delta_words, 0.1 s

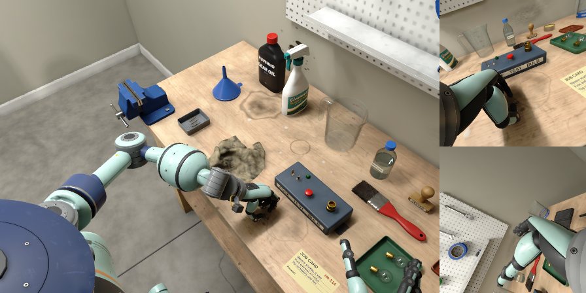R 217 599 236, 32 -7 94, 94 13 -31, 96, tips 15 -12 123, 21 106 124, 4 106 125, -13 107 122. L 42 890 486, 16 96 -24, -82 -1 -57, 7, tips 17 -31 106, 18 -63 108, 6 -44 74, -10 -41 67. Camera 1779, -8 76 65, 99 10 0

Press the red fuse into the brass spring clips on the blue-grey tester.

R right 0 tipaway 0 L right 1 down 12 tipaway 0t500500501i499500500m500500500r500500500
